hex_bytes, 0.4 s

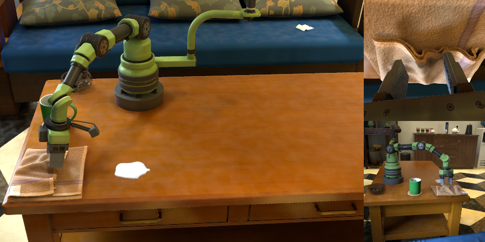R -350 811 1064, -19 98 -7, 32 0 -95, 56. Camera 866, 1 54 84, 100 -1 0

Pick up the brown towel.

81A7FC88D8008008008E1
